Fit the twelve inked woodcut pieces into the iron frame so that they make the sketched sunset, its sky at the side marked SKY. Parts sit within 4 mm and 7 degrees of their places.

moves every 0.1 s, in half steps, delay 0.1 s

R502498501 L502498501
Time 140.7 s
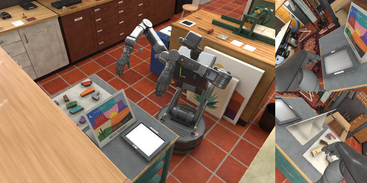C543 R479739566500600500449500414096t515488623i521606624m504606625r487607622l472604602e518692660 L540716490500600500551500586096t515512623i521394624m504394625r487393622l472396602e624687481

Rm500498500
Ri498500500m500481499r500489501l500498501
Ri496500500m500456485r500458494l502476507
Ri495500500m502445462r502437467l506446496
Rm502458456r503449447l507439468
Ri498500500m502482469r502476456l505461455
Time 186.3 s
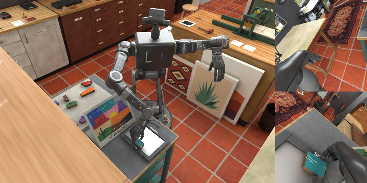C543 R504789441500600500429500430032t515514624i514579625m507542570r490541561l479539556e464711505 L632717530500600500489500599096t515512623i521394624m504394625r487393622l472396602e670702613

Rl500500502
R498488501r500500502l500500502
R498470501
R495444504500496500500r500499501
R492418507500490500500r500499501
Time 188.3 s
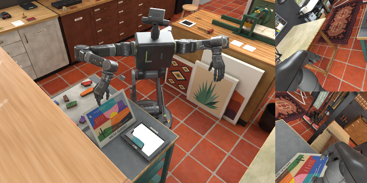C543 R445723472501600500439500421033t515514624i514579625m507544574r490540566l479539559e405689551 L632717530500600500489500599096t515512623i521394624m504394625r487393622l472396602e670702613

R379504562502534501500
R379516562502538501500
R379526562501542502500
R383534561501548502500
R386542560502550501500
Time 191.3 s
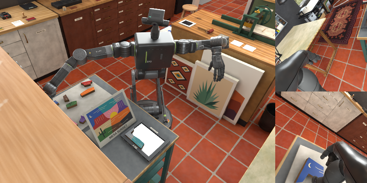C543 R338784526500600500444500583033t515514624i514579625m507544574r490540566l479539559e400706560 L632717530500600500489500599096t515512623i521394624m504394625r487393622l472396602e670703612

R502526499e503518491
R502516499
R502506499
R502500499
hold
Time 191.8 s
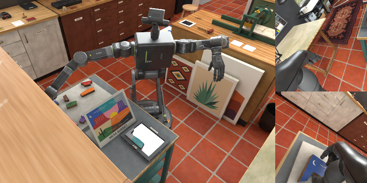C543 R338789526500600500444500583033t515514624i514579625m507544574r490540566l479539559e401708559 L632717530500600500489500599096t515512623i521394624m504394625r487393622l472396602e670703613

hold
hold
hold
R505498496
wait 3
R500496500t500505500i500495500
Rt500511500i500489500
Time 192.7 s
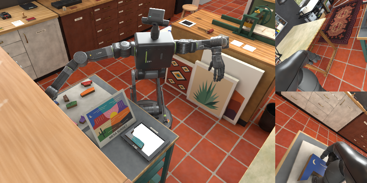C543 R339789526500600500444500583033t515514624i514579625m507544574r490540566l479539559e401708559 L632717530500600500489500599096t515512623i521394624m504394625r487393622l472396602e670703613

Rt500512500i500488500
Rt501502500i501498500
Rt501506499i502494499m500500499r500500499l500500499
Rt501511497i502488497m500500497r500500497l500500497
Rt501513497i502487497l501500497
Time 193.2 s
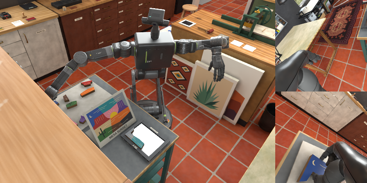C543 R338789526500600500444500583023t515520625i515573625m507544573r490540565l479539559e401708559 L632717530500600500489500599096t515512623i521394624m504394625r487393622l472396602e670703613

R502494499t500515497i501485497m500500497r500500497
R502480499t501515497m500500497r500500497l501501498
R502460499500498500500m500500497l500500498
R510434491500492500500m500500497r500500497l500500498
R521416479500482500500m500500497r499500497l500500498
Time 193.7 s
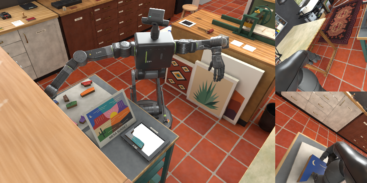C543 R339784526500600500443500582022t515521624i515572625m507544568r491540561l479540555e400706563 L632717530500600500489500599096t515512623i521394624m504394625r487393622l472396602e670703613

R536404462500468500500
R551396449500454500500m500500497r500501498l500501498
R563394439501448502500
R570398435501448502500
R575404431500448500500m500501498r499501499l500501499
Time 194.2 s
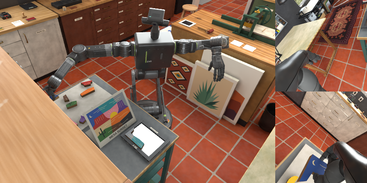C543 R350759515500600500419500558022t515521624i515572625m507544564r490541557l479540552e397704575 L632717530500600500489500599096t515512623i521394624m504394625r487393622l472396602e670703613

R581408429500448500500
R587416430502450499500
R593422428502452499500r500502499
R599432426500454500500
R601438427499456498500
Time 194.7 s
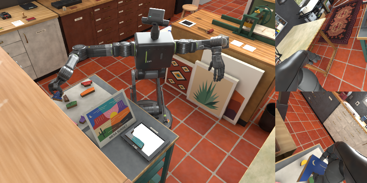C543 R372737497500600500402500517022t515521624i515572625m507545563r490543556l478541551e398701570 L632717530500600500489500599096t515512623i521394624m504394625r487393622l472396602e670703613

R606446428499458498500e510476451
R610454427500458500500e515470447 Le497494505
R612462428500462500500e522472441
R616468429500464500500e526474436
R616476429500466500500e530472434
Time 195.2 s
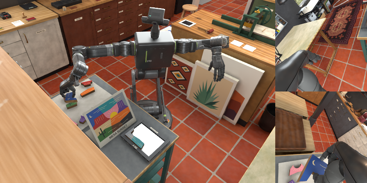C543 R400725479500600500402500481022t515521624i515572625m507545563r490543556l478541551e403695555 L632717530500600500489500599096t515512623i521394624m504394625r487393622l472396602e670702613

R617482431499468498500e534472433
R620490432499472498500e541472429
R618496435500474500500
R620502434500474500500
R621510436499474498500
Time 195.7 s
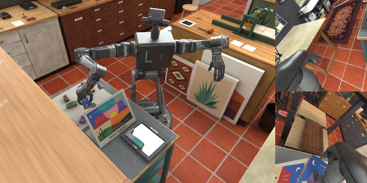C543 R431722462499600500410499455022t515521624i515572625m507545563r490543556l478541551e414688537 L632717530500600500489500599096t515512623i521394624m504394625r487393622l472396602e670702613

R621518438499478498500
R621526443499480498500e566492434
R619534445500480500500
R616542448498482501500
R613552453498484499500
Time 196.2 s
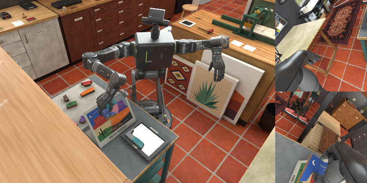C543 R463729447500600501421500439022t515521624i515572625m507545563r490543556l478541551e432688519 L632717530500600500489500599096t515512623i521394624m504394625r487393622l472396602e670702613

R614560455498486499500
R607568459500488500500e585522451
R604576464500490500500
R599580468498492499500
R596588473498494499500
